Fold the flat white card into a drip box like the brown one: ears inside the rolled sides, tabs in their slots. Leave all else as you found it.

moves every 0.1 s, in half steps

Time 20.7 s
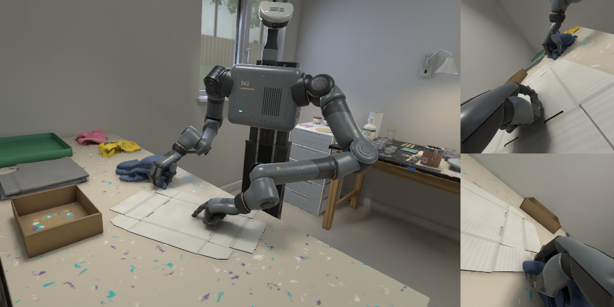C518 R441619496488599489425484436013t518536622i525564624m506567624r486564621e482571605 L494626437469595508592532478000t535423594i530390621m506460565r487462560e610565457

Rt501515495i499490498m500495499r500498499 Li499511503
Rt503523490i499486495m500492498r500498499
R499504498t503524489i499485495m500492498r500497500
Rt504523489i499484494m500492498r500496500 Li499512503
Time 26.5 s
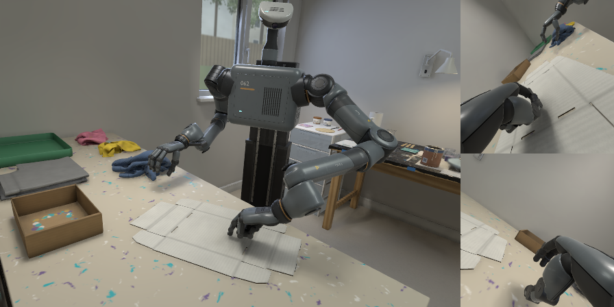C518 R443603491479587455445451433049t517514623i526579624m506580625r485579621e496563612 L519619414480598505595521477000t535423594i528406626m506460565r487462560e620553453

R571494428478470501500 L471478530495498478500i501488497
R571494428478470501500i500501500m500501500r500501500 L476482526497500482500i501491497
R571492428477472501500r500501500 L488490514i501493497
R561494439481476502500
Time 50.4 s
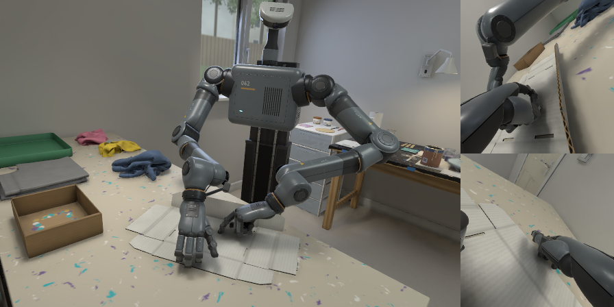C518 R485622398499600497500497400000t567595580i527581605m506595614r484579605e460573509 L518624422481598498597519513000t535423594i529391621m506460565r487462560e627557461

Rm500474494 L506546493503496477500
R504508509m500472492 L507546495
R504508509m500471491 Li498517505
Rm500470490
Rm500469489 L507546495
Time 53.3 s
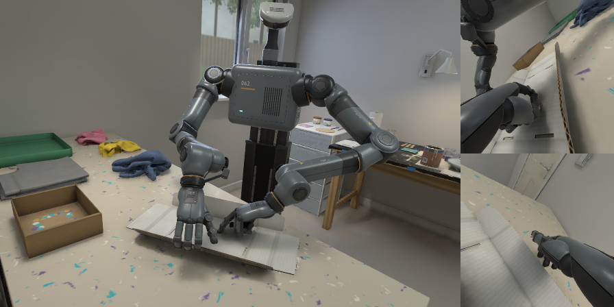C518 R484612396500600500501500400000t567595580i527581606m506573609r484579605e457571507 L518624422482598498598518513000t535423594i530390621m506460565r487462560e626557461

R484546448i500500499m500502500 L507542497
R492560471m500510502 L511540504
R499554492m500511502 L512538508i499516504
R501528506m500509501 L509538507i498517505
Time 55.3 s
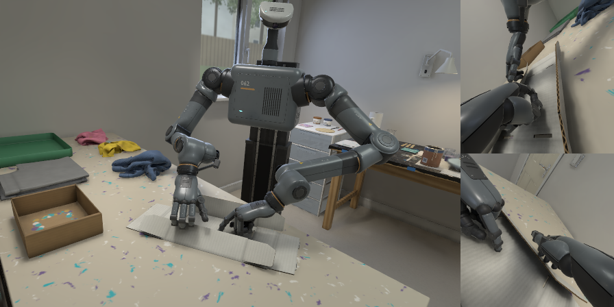C518 R477615425500600497500497400000t567595580i528584603m506586610r484579605e447579534 L518624423483599498597517515000t535423594i530388620m506460565r487462560e627558462

R508544529i499493501 Li498523506
hold
R503526507i499490502m500496501 L509538500
R499508487i499489502
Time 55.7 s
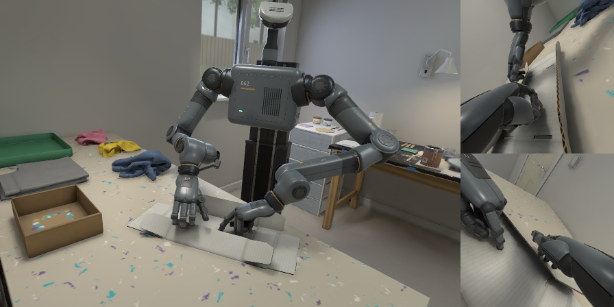C518 R477615427500600496500496400000t567595580i528585603m506587610r484579605e448580537 L518624423483599498597517514000t535423594i530390621m506460565r487462560e627557462

R496492467i499488502m500495501
R496484451m500498500
R503486442m500501500 Li498523505
R516494436i500499500
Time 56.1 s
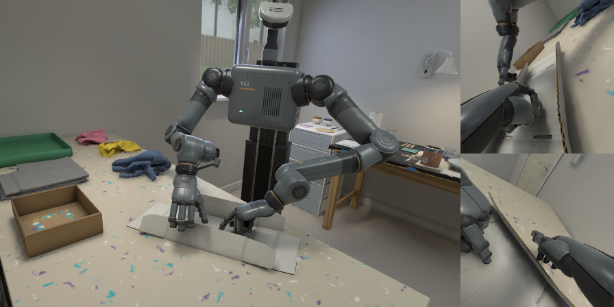C518 R477611417500600500501500400000t567595580i526573605m506584611r484579605e448577527 L518624423483599498598517514000t535423594i530390621m506460565r487462560e627557462

R514496442
R495488452i500501500
R468474466497498499500i500503500
R447460477495496498500i500504500
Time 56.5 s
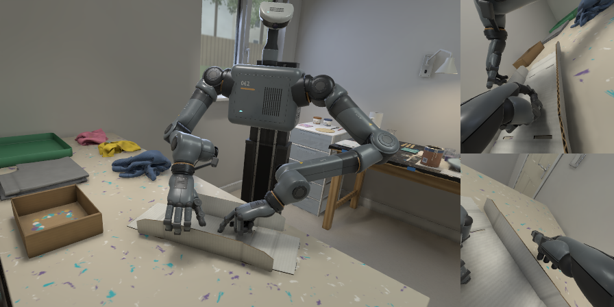C518 R474607409500600499502499400000t567595580i527575605m506585611r484579605e450574519 L518624423483599498598517514000t535423594i530390621m506460565r487462560e627557462

R443462485491490495500i501506500
R457474490483482492500
R471484493478476490500
R476488495478474490500 Li498522505
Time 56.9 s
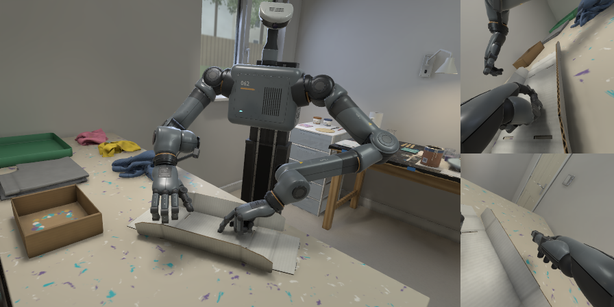C518 R466600408507599486516485402000t567595580i527580605m506585611r484579605e443572523 L518624423483599498598517514000t535423594i530390621m506460565r487462560e627557462

R476488495478474490500i500501500e465486530
R473490494476474489500
R473490494476474489500
R473490494477474488500
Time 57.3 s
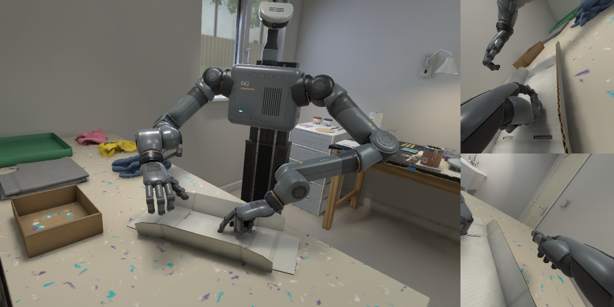C518 R462597407516595472531468410000t567595580i527581605m506585611r484579605e436569529 L518623423483599498598517514000t535423594i530390621m506460565r487462560e627557462

R475490493477474488500
R475490493478476490500
R473490494478476490500
R473490492478474490500
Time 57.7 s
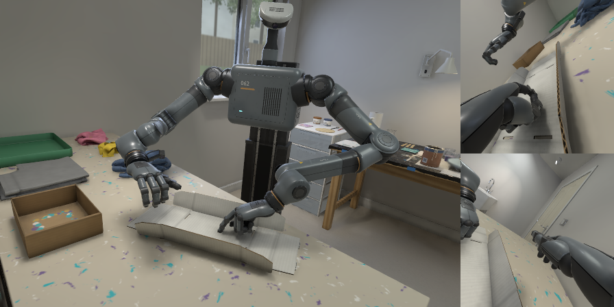C518 R456593407530586459545449426000t567595580i527581605m506585611r484579605e432565531 L518624423483599498598517514000t535423594i530390621m506460565r487462560e627557462

R475490491477472488500
R476488491477474488500
R482492493481480491500
R491500493
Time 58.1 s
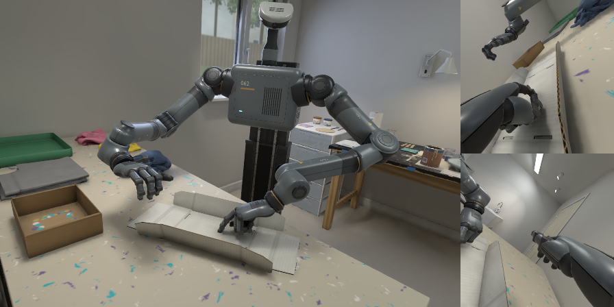C518 R453590406543576452551436443000t567595580i527581605m506585611r484579605e435566527 L518624423483599498598517514000t535423594i530390621m506460565r487462560e627557462

hold
R499504494
hold
Rt502498501i500501502
Rt511479513i500506511m500503503r500501502
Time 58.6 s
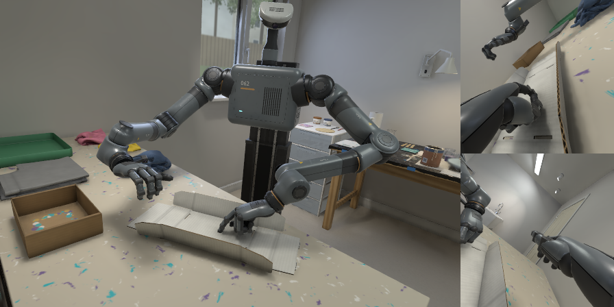C518 R453590406543577452552436443000t568594580i527582606m506585611r484579605e435566526 L518624423483599498598517514000t535423594i530390621m506460565r487462560e627557462

Rt507448532i501515518m500509508r500507509
Rt480421541i502522514m500515511r499517514
Rt443414530i501514507m500515509r498520512
Rt449439513i500505502r499516507
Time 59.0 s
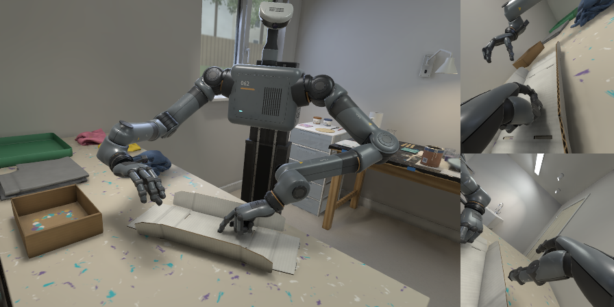C518 R453590406543577452552436443079t541508625i529604623m506602623r483599620e435566526 L518624423483599498598517514000t535423594i530390621m506460565r487462560e627557462

Rt464467499i500500501m500507502r499508502
Rt485487497i500502500r500505501
Rr500503500
Li498521505
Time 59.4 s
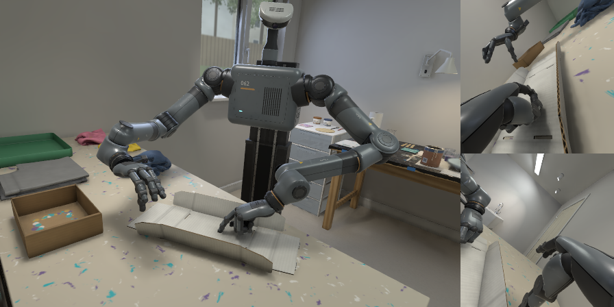C518 R453590406543577452552436443096t517487622i529606624m506607624r482606621e435566526 L518624423483599498598517514000t535423594i530390621m506460565r487462560e627557462

R499508492500498500500t499503501i500498501m500498500r500498500 L511540500503500481500
R498516486500496500500t500503501 L510540498503504481500
R498520481503496501500t500505501i500496501m500495500r500496500
R500522480503496501500t500508502m500497501 L510538498
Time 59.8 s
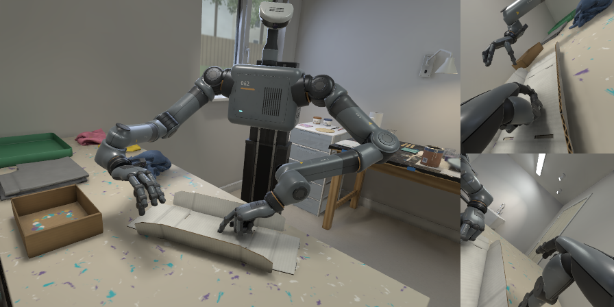C518 R453592404544577454553436444095t517492623i529602625m506603624r482603621e436566523 L518624423483598498598517512000t535423594i530390621m506460565r487462560e627557461

R500522480503494501500t500504500i500497500m500497500r500499500
R499524483503494501500t500505501i500498500r500497500
R498526481503496501500t500513502i500493502m500496500r501494500
R501532482503496501500t500502500i500496500m500496500r500496500
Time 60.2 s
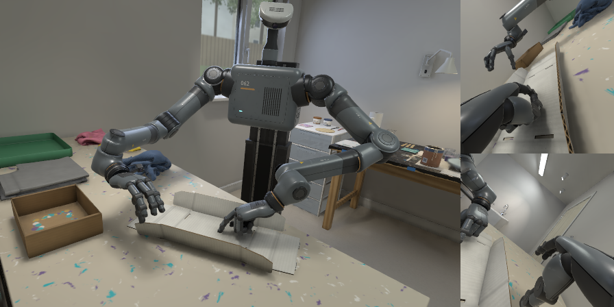C518 R453597401545578456556437446081t517501625i528597626m506600625r483598621e438564517 L518623423483599498598517512000t535423594i530390621m506460565r487462560e627557461

R499546483501496502500t500500499i500496499m500495500r500496500
R497566488501498502500i500500499m500496500
R493564505503498501500t500502500i500501500r500498500
R490546533t500499500i500499500
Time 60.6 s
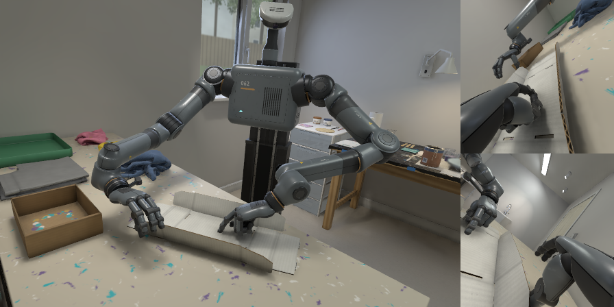C518 R453608402545579458558438447079t517500624i528596625m506595625r483596621e442564512 L518624423483599498598517512000t535423594i530390621m506460565r487462560e627557461

R492522551499500498500t500501500i500499500r500497500
R498506560496500495500t500506500i500496500m500498500e479530577
R510494559494500492500t501516501i499492501m500495500r500495500e484528579
R526492554493500490500t501529499i499484501m500491500e496528576
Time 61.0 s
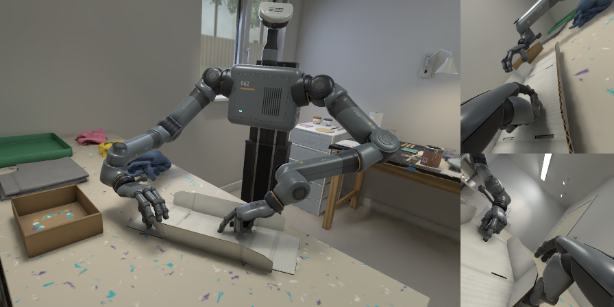C518 R455608415548575455555434449065t517510624i527589625m506592625r483591621e439571527 L518623423483599498598517512000t535423594i530390621m506460565r487462560e627557461

R541494545491500489500t502527497i499484500m500490500r500495500e509530566
R556498534490500487500t502526494i499484498m500488499e519530553
R566504517493500488500t500481500i501506499m500499500r500497500e526528535
R568510497494500492500t499470501m500503500e526522510
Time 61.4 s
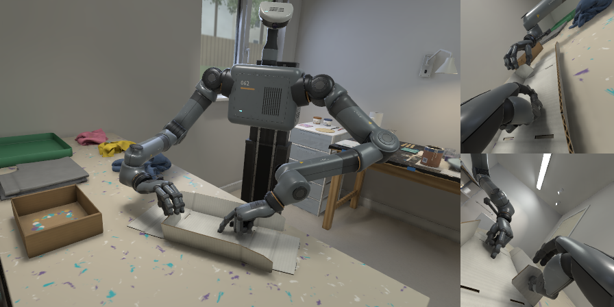C518 R467607422553568450550427454042t517523623i526579625m506583624r484587621e443577539 L518623423483599498598517512000t535423594i530390621m506460565r487462560e627556461

R566514476t499464500
R558518458499500498500t500478498
R545518448t501488498
R528518449t501496499
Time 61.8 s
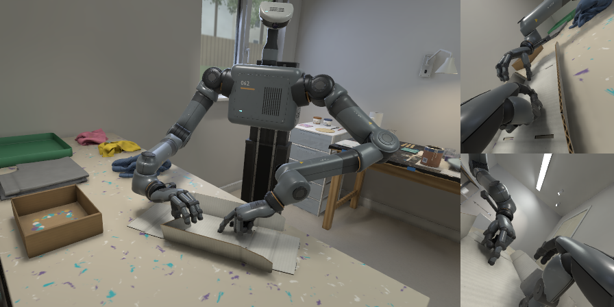C518 R479609414554567449549426455076t517494622i527586625m506586624r484587621e448579533 L518623423483599498598517512000t535423594i530390621m506460565r487462560e627556461

R514518461t500501500
R506518478t499504500 L511540500503500481500
R491510504t498505500
R471498539499500498500t498505500
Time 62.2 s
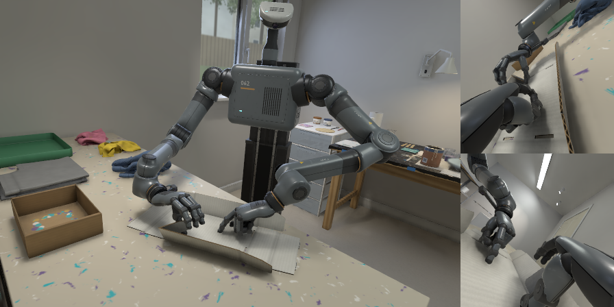C518 R479610413554567449549426454070t517500622i527586625m506586624r484587621e449579530 L518624423483599498598517512000t535423594i530390621m506460565r487462560e627556461

R448488555t499505502i500497500m500499500r500495500
R429486548502500499500t500511502i500495500m500498500r500500499e467490545
R418492538503500503500i500496500r500501500e463484536 L509538500
R417500540507502506500t500505500i500501500m500501500r500504500e465482539
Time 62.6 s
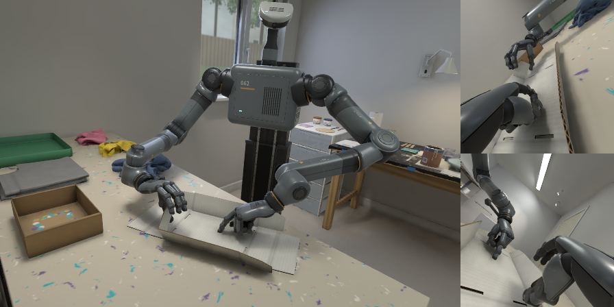C518 R464607424552569450550427453057t517510624i527582625m506585624r484586621e443577541 L518624423483599498598517512000t535423594i530390621m506460565r487462560e627556461

R422504551509504507500t500496500i501507500m500505500r500505500e468482551
R427506564509504507500t500493500i501508500m500506500e471482563
R451506578508504508500m500504500r500502500
R488506588508504508500t500495500i500504500m500504500r500503500
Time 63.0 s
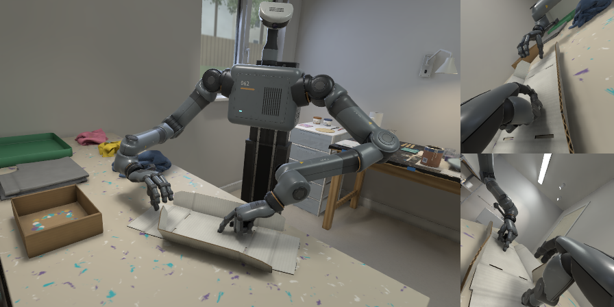C518 R452607441546574452552433447070t517504624i527590625m506590624r484590621e437574555 L518623423483599498598517512000t535423594i530390621m506460565r487462560e627556461

R516506591507504506500t500496500i500504500m500504500r500503500
R530504594506502504500r500503500
R539506579506502504500t500497500i500503500m500502500r500503500e510476589
R549510557r500502500e509480566
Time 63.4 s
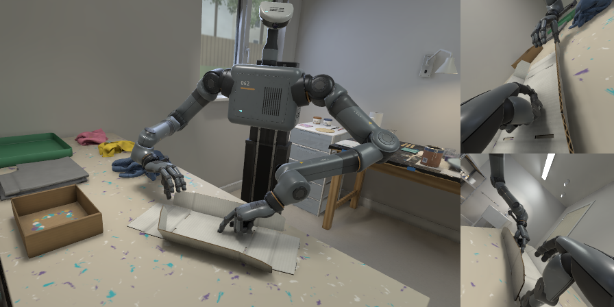C518 R460608460542578454554438443078t516499624i528594625m506594624r483594621e439570577 L518623423483599498598517512000t535423594i530390621m506460565r487462560e627556461

R554514525503500501500m500501500
R555516485
R533510455499500498500t500501500i500499500m500499500r500498500
R499500442498500494500t500508501i500496500m500497500
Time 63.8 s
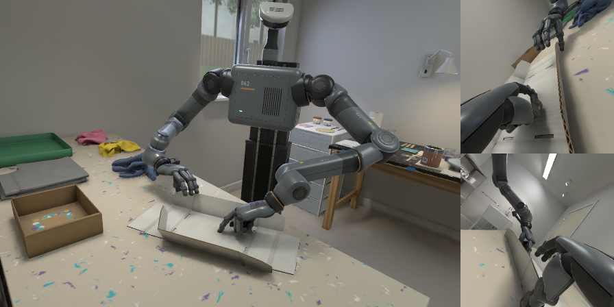C518 R469610457542578454553437443078t517499624i528594625m506594624r483594621e441571578 L518624423483599498598517512000t535423594i530390621m506460565r487462560e627557461

R479492441495498493500t500503500m500496500r500496500
R483490440492496492500t500499500i500499500m500499500r500496500
R501492436491490489500t500506500i500496500m500498500r500495500
R522498434490486487500t500521500i499489501m500495500
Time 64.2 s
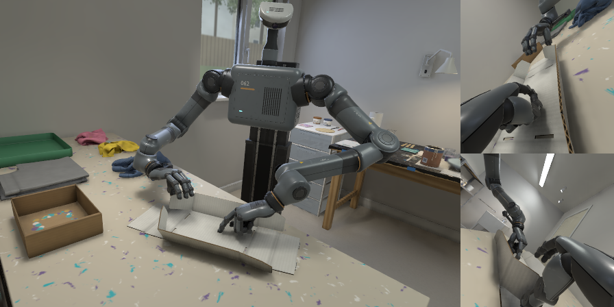C518 R467607446549573452551431449074t517501624i528591625m506591624r484590621e441576565 L518623423483599498598517512000t535423594i530390621m506460565r487462560e627557461

R540502441491484489500t500523500
R555506457492482492500t500511500i500496500m500498500
R565512474497482497500t500490499i500504499m500499500r500499500e511508456
R570516491499484498500t500484499
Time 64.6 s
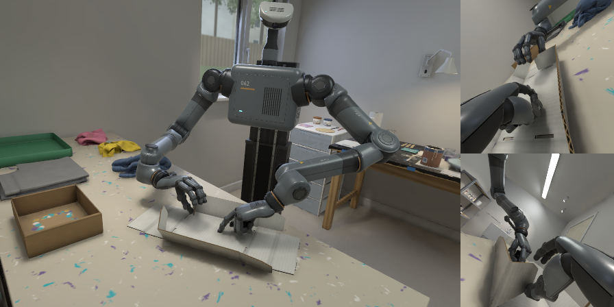C518 R481608437560567456554426461056t517513624i527584625m506587624r484587621e444579552 L518624423483599498598517512000t535423594i530390621m506460565r487462560e627556461

R563518505500486500500t500485498
R553518516502490499500t500490498
R533514516
Rt500498500
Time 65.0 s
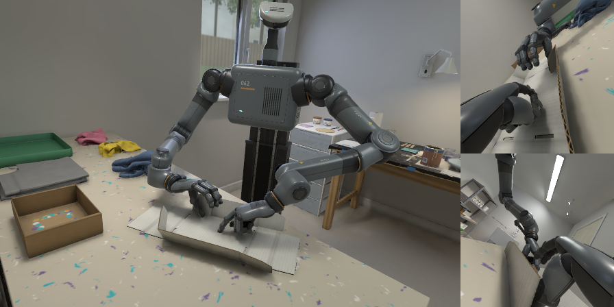C518 R491610441562567459556426464068t516502622i527586625m506587624r484587621e447581552 L518624423483599498598517512000t535423594i530390621m506460565r487462560e627556461

R485500491500502500500
R456494473500506500500t501501500
R433488472500512500500t501502500
R422488486502516499500t501503501
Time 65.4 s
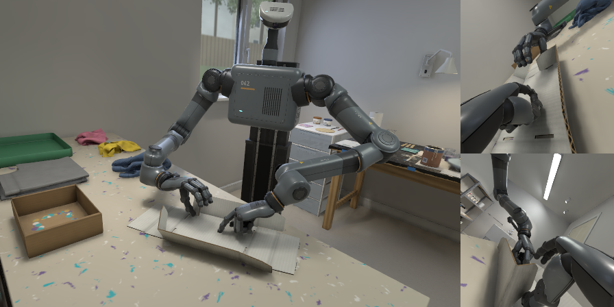C518 R481608437559567455554426460067t517503623i527586625m506587624r484587621e446580551 L518624423483599498598517512000t535423594i530390621m506460565r487462560e627556461

R421492499504516498500i500499500r500499500e480486524
R425496504504514500500t500507501i500497500m500498500
R427502503507512501500t500503500i500498500r500498500
R429506496509510500500t500505500i500497500r500497500
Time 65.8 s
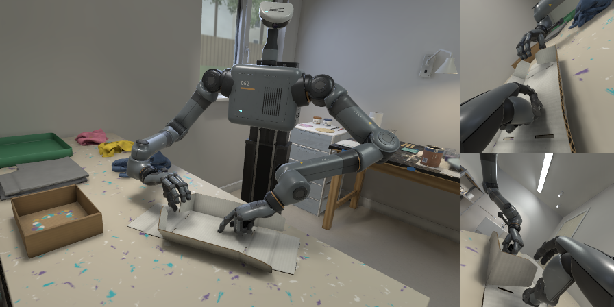C518 R465607439555569452550427452060t517508624i527584625m506585624r484586621e442577555 L518624423483599498598517512000t535423594i530390621m506460565r487462560e627556461

R428506490508508499500t500513500i499492500m500495500r500495500
R423508492508506499500t500504500i500497500m500496500
R417512499508506499500t500506500i500496500
R416514508t500497500i500502500e481484491
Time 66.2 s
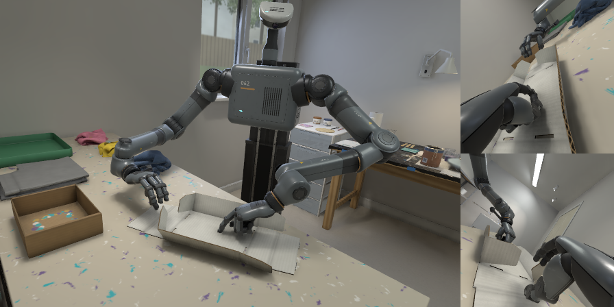C518 R450608439553570453547429447049t517515624i527579625m506581625r484582621e438575553 L518624423483599498598517512000t535423594i530390621m506460565r487462560e627556461

R419516515e482484493
R421516519e484486489
R440514513
R471508504
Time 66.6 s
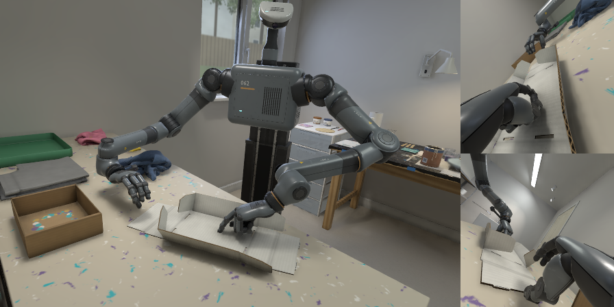C518 R434610445553570453546429447052t517513624i527581625m506581625r484581621e435572551 L518623423483599498598517512000t535423594i530390621m506460565r487462560e627556461

hold
hold
R498504494
R499512494
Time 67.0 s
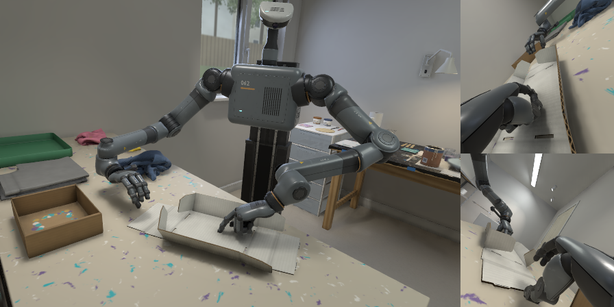C518 R434611445553571453546430446052t517513624i527581625m506581625r484581621e435572551 L518624423483599498598517512000t535423594i530390621m506460565r487462560e627556461

R504526494
R510534493
R514530492
R519524489
